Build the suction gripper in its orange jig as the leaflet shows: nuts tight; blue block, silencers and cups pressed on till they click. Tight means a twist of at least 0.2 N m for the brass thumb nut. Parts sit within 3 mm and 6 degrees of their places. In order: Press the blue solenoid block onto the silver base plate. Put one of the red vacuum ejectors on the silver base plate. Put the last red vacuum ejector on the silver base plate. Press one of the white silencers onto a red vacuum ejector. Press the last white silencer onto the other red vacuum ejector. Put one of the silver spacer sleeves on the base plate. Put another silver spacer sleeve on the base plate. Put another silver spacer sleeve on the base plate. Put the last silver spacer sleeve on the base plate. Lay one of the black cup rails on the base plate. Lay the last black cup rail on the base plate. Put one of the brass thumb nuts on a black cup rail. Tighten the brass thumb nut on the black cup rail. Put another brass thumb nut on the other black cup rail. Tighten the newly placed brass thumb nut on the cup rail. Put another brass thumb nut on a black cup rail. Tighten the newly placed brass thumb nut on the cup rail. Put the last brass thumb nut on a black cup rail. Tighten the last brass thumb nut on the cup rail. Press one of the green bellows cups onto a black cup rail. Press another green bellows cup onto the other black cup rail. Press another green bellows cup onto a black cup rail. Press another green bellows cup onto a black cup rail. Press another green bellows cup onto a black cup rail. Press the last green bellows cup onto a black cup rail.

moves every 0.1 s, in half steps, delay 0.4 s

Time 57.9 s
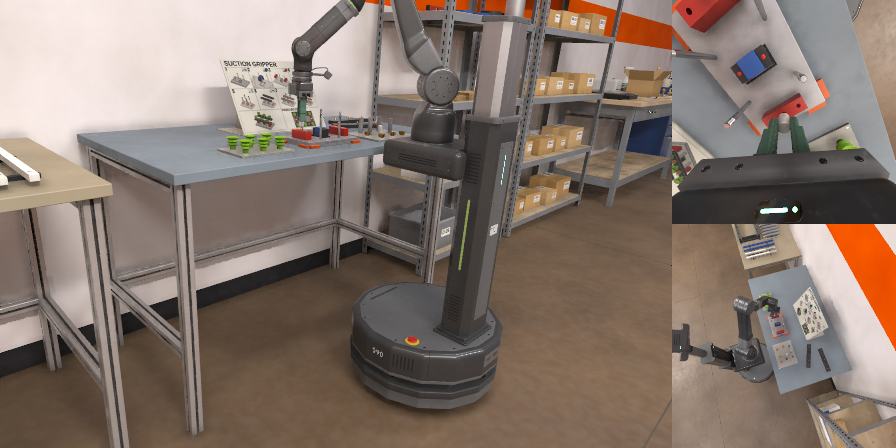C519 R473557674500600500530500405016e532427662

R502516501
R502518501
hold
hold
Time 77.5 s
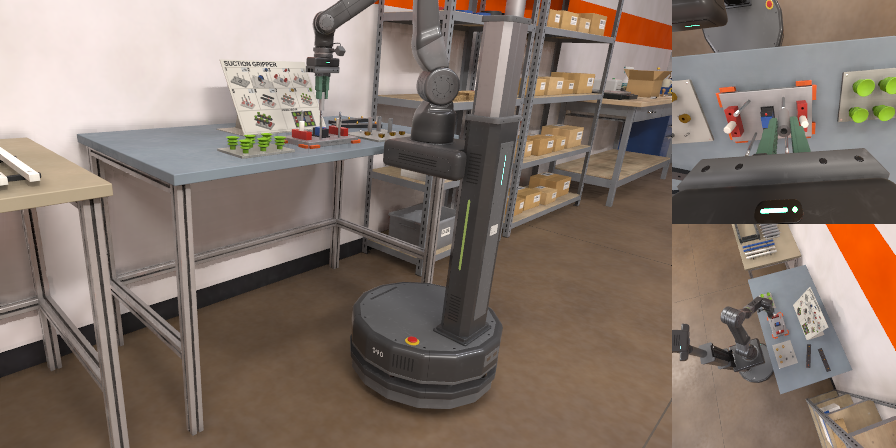C519 R490537673500600500428500430017e558416662

hold
hold
R503498504
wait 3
R502502501
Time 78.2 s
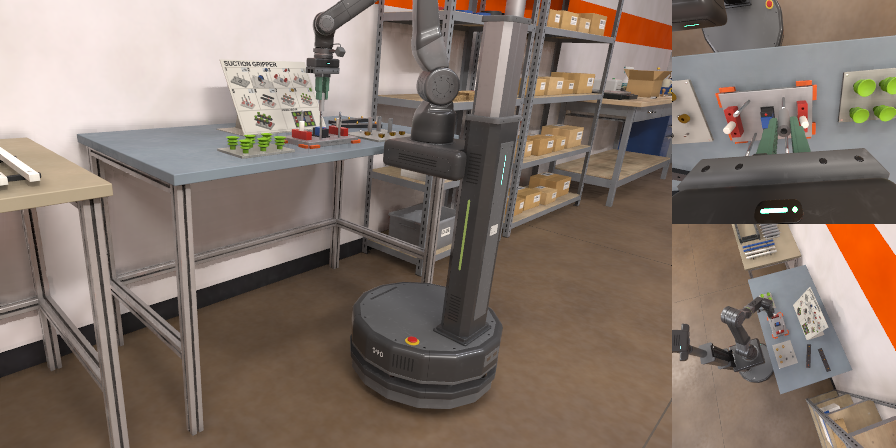C519 R490538673500600500428500430017e558416662

R502506501
R502510501500502500500
R502510501
R502510501
R502508501
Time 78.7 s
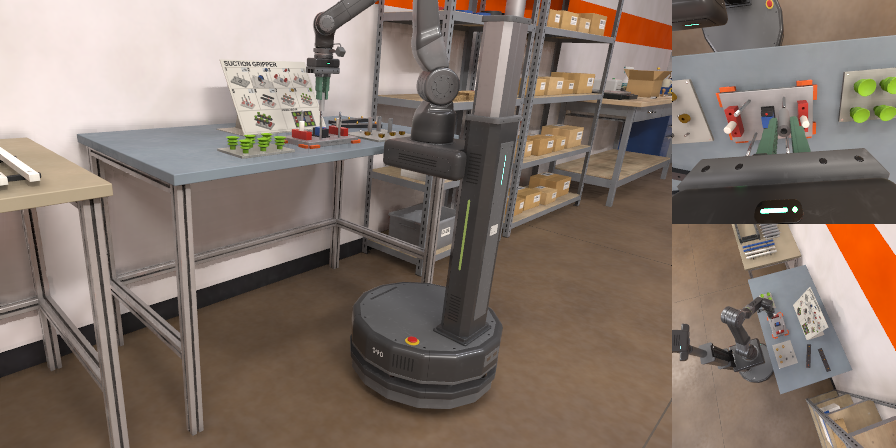C519 R490538673500600500428500430017e558416663

hold
hold
hold
R502512501
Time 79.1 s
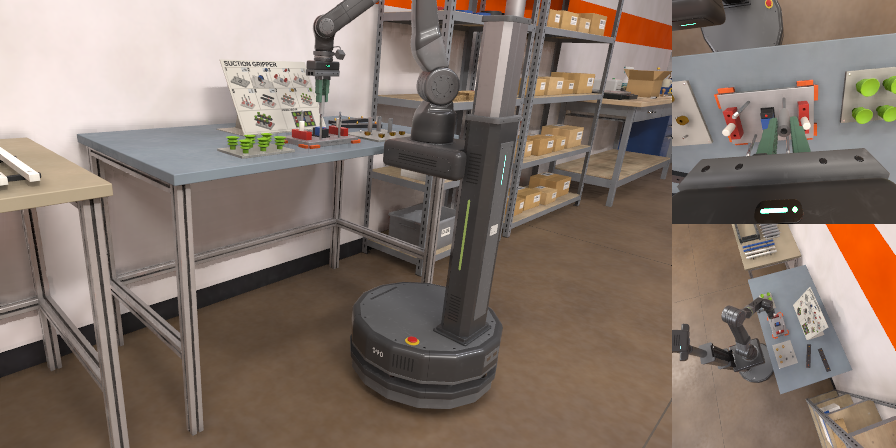C519 R490540673500600500428500431017e556417662

R502528501
R502540501
R502546501
R502550501
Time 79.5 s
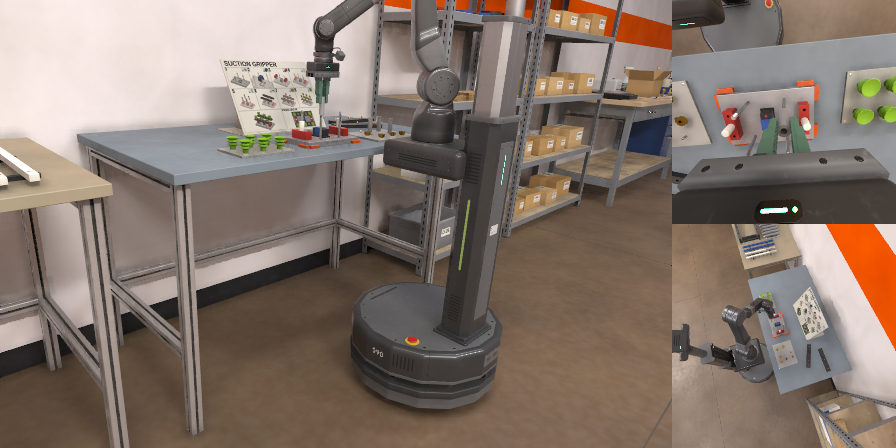C519 R490541673500600500428500431017e556417662

R502550501
R502550501
R502546501
R503532499
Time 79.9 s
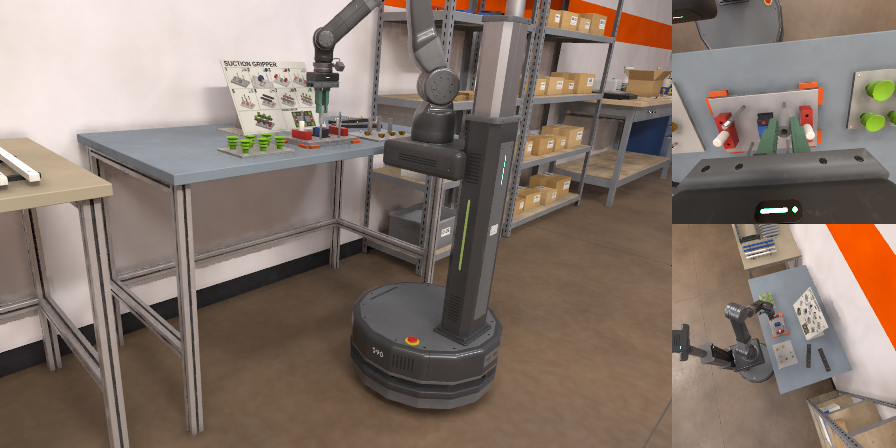C519 R490550673500600500428500431017e549419662

R503518499
R502508501
hold
R502498501
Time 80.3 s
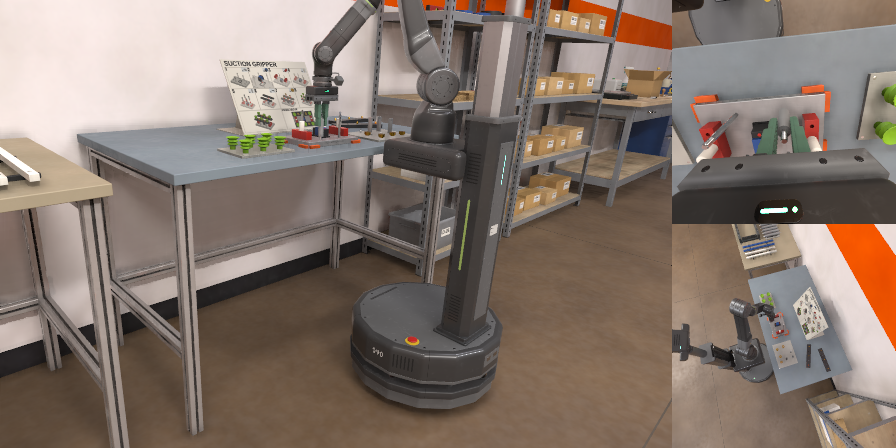C519 R490561673500600500428500431017e539423661

hold
R502498501500500500521
hold
hold
hold
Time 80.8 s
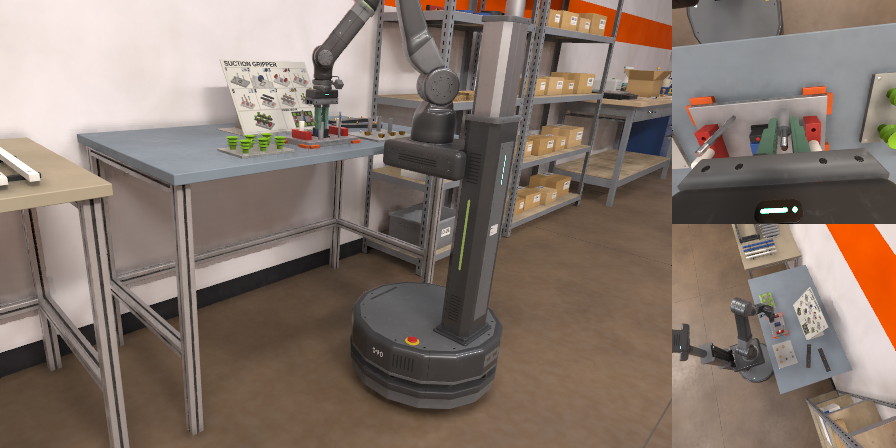C519 R490562673500600500428500431017e537424661

hold
hold
R502494501
R502470501
R502442501
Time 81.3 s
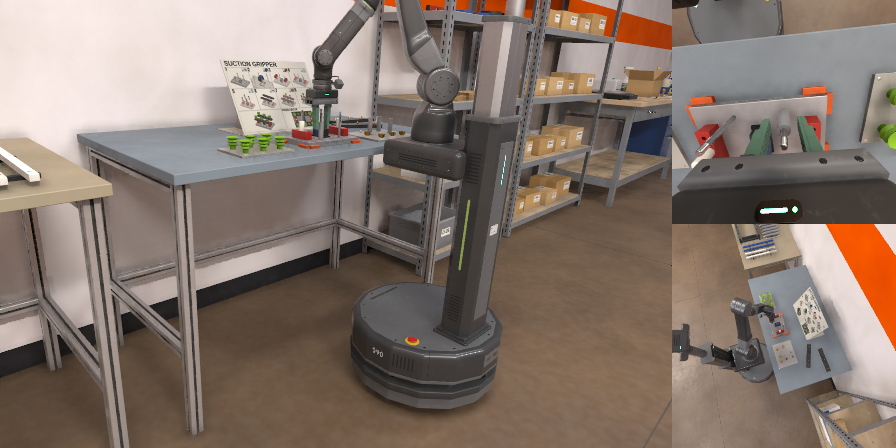C519 R490562673500600500428500431038e537424661

R503426499
R504426502
R510442512
R517464524
R526482542
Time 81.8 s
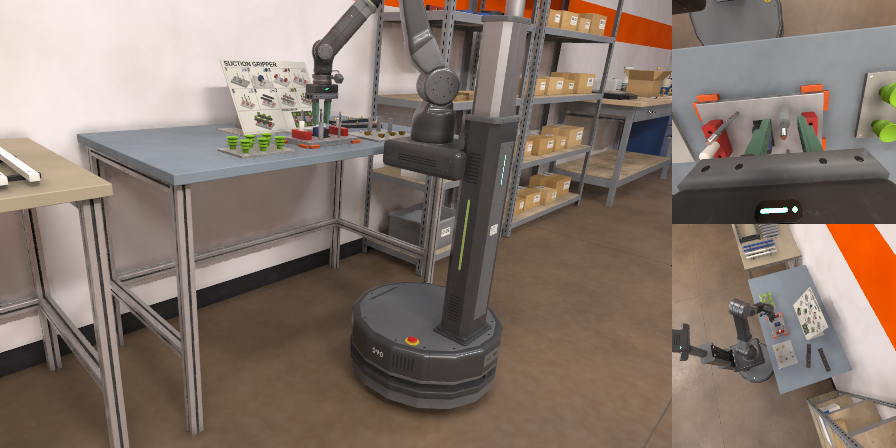C519 R490556673500600500428500431038e543422661

R536492558
R548500575
R554504585
R556504590
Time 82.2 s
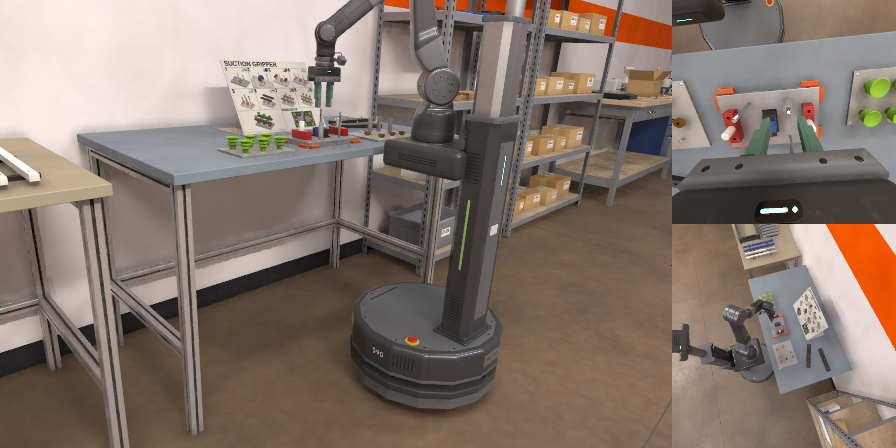C519 R492543676500600500428500431038e554417663

R556506590
R556508590
R557508591
R558506589
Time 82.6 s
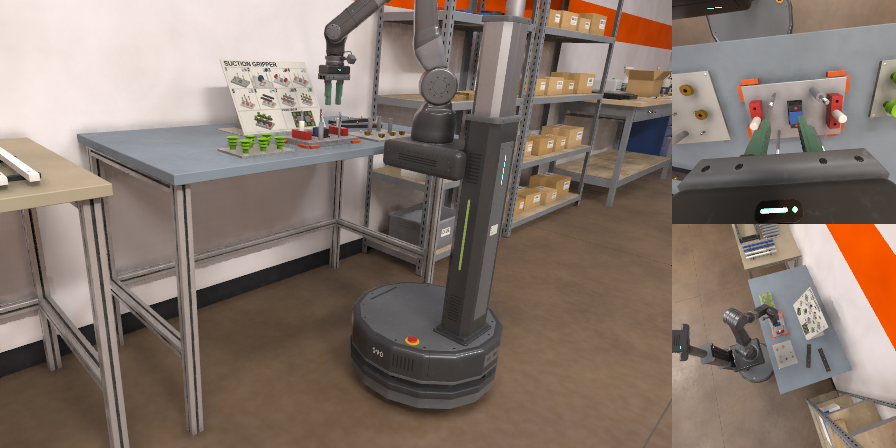C519 R501543691500600500428500431038e559416668

R557506588
R556508590
R556510590
R553510587
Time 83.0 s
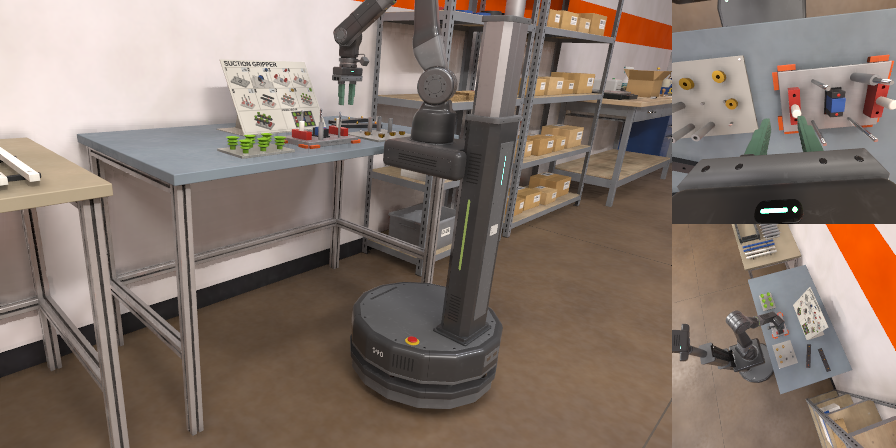C519 R513545710500600499428499431038e562416674

R548512580
R542514568
R536516558
R529518546
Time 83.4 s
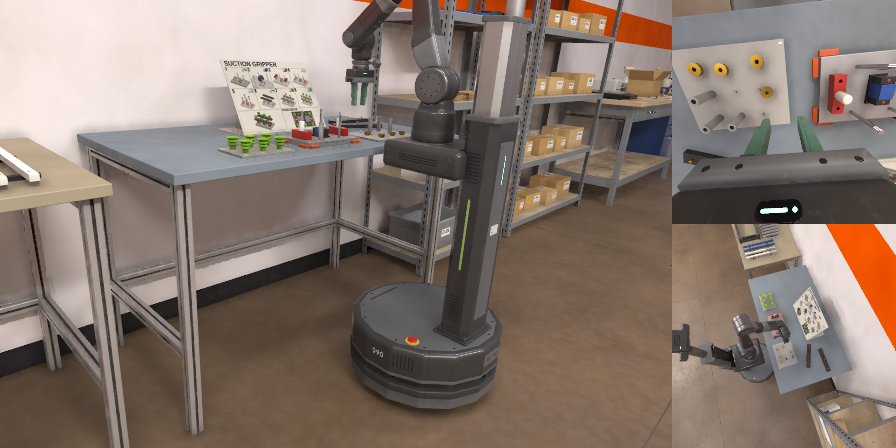C519 R525546730500600499428499431038e562417682

R522520536
R515520523
R509518513
R505512507
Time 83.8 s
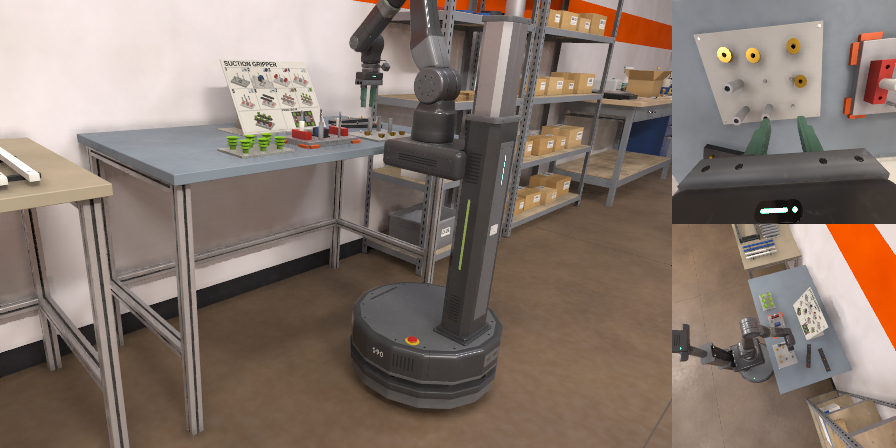C519 R535549745500600499428499431038e561419692

R503508504
R502506501
hold
hold
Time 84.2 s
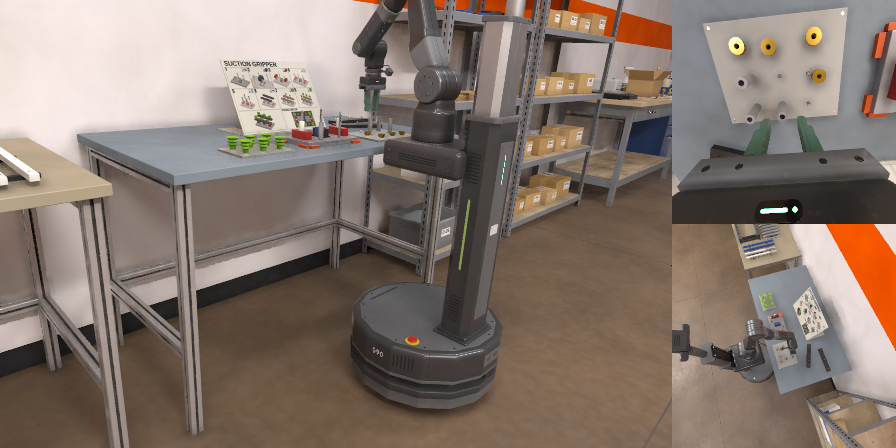C519 R538554751500600500428500431038e559422698

hold
hold
hold
R500500496
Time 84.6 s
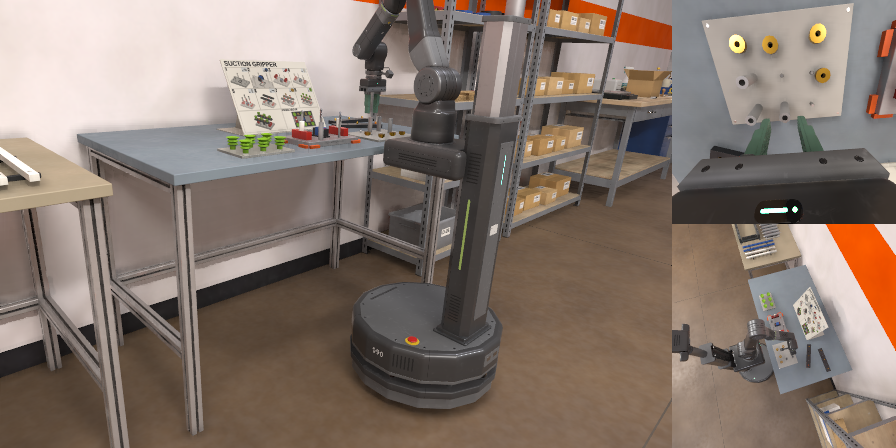C519 R539555751500600500428500431038e558422700

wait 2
R501498498
hold
R501500498
R500512500
R500524500
R501536498
R501540498
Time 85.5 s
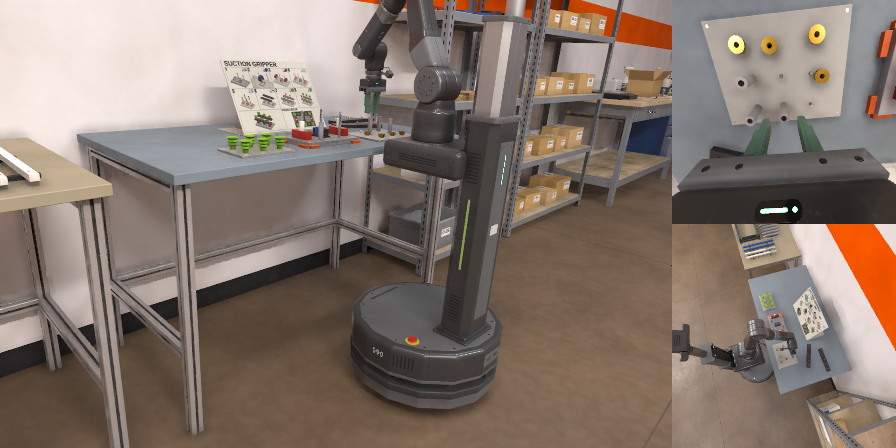C519 R538555751500600500428500431038e558422699

R501530498
R501518498
hold
hold
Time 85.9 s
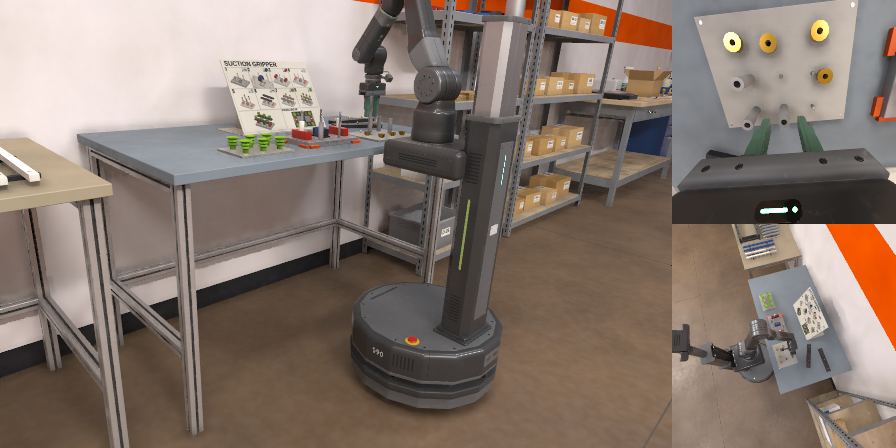C519 R538560751500600500428500431038e555424703

R500498500
hold
hold
hold
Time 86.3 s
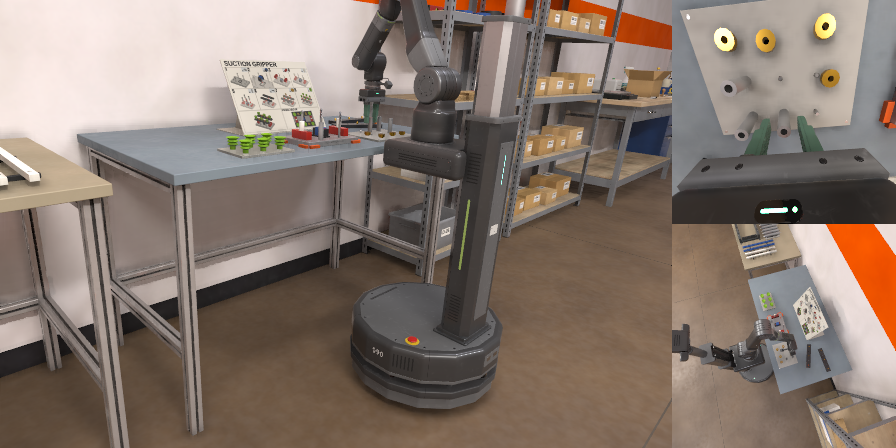C519 R538565751500600500428500431038e553426706

R501498498500498500462
hold
hold
hold
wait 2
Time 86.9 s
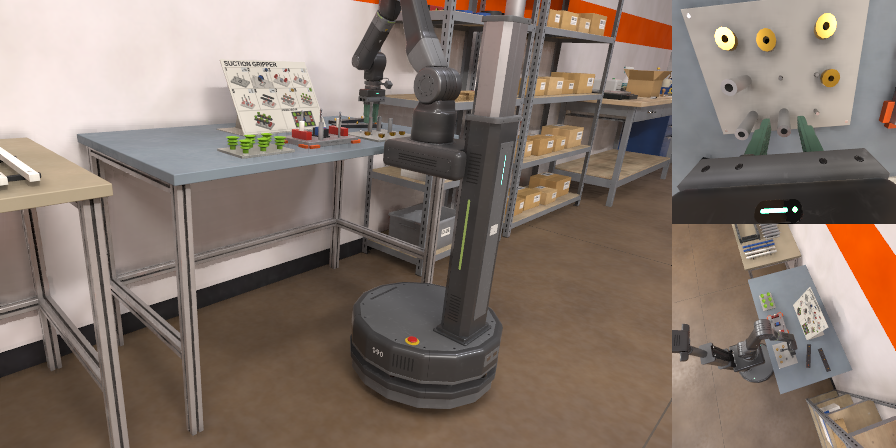C519 R538565751500600500428500430038e553426706

hold
hold
hold
hold
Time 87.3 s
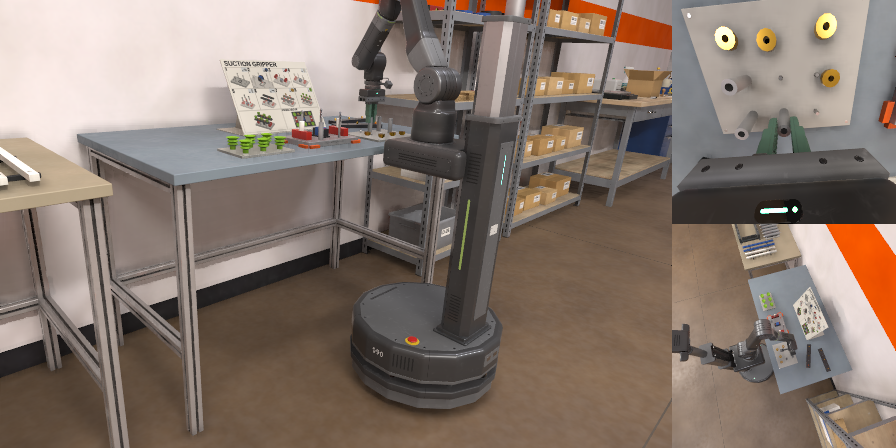C519 R538565751500600500428500430017e553426706

R501474498
R499446497
R492434489
R481438479
R466446465
R452454454500500500500
R439462443
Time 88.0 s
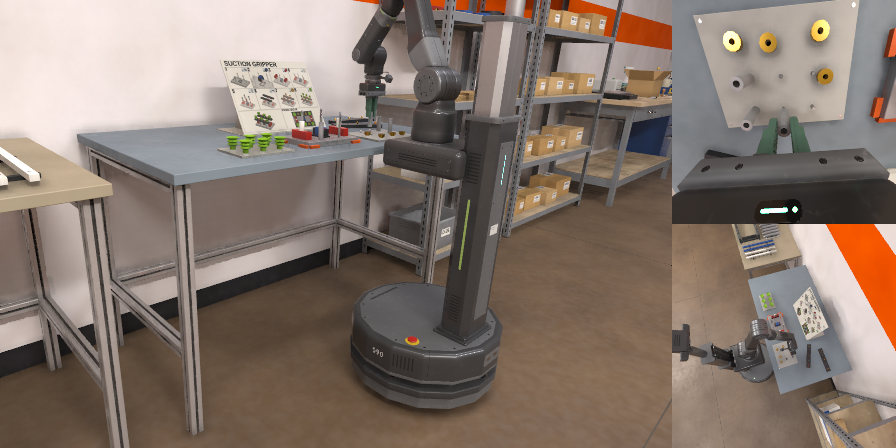C519 R538557751500600500428500430017e556424702

R430468434
R426472429
R426476429
R425476431
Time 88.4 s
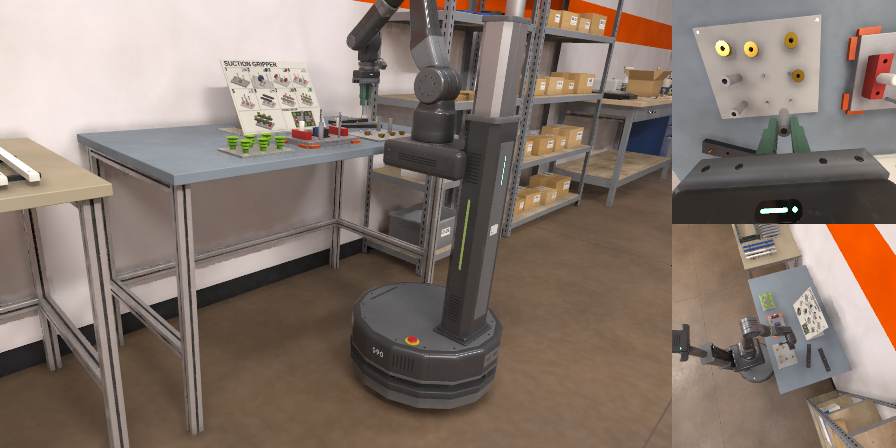C519 R529546743500600501428501430017e560419690

R425478431
R425480431
R427484432
R427488432
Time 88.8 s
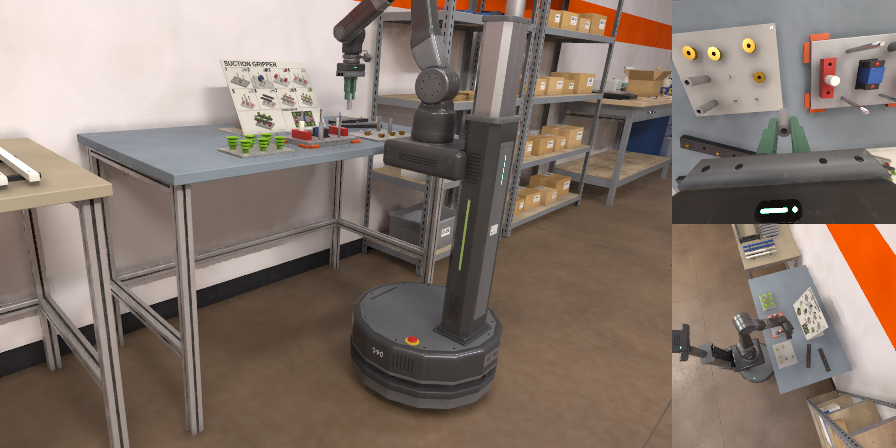C519 R513541728500600501428501430017e560417681

R427492432
R428496433
R435498438
R444498447
